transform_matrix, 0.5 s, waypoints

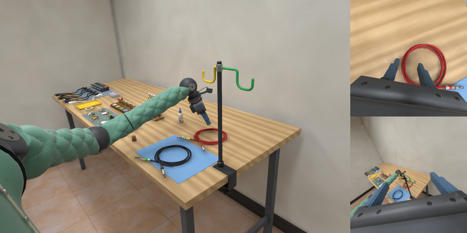R 604 14 627, 58 78 -22, 80 -59 0, 110. L 906 646 66, 38 -20 -90, -47 -88 0, 48. Camera 228 -291 576, 43 82 -38, 87 -49 -8
right matrix: 0.133 0.804 0.580 0.604 0.175 -0.595 0.784 0.014 0.975 -0.003 -0.220 0.627; gripper: 0.110
left matrix: 0.797 -0.473 0.375 0.906 -0.427 -0.881 -0.204 0.646 0.427 0.003 -0.904 0.066; gripper: 0.048

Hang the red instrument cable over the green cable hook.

right matrix: 0.132 0.804 0.580 0.604 0.174 -0.595 0.785 0.014 0.976 -0.003 -0.219 0.627
left matrix: 0.797 -0.473 0.375 0.905 -0.428 -0.881 -0.200 0.645 0.425 -0.001 -0.905 0.063
